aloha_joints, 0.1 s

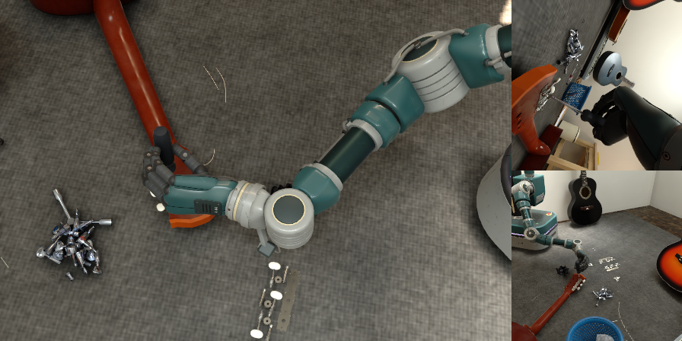R joints 29 33 -31 68 137 71 -166, 604 -494 156, -14 -97 -20, 99 -15 4, 18, tips 3 29 123, 21 60 125, 4 63 126, -13 64 123, -27 63 109. Torso joints 8. Camera 823 -87 1004, -34 -33 -88, -80 60 8
[0.500, 0.578, -0.545, 1.186, 2.395, 1.247, -2.899, 0.19, 0.003, 0.029, 0.123, 0.021, 0.060, 0.125, 0.004, 0.063, 0.126, -0.013, 0.064, 0.123, -0.027, 0.063, 0.109, 0.008]

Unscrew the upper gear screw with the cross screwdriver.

[0.346, 0.732, -0.557, 1.368, 2.391, 1.034, -2.804, 0.03, 0.009, 0.051, 0.117, 0.021, 0.049, 0.120, 0.005, 0.056, 0.124, -0.012, 0.059, 0.122, -0.027, 0.063, 0.109, 0.008]
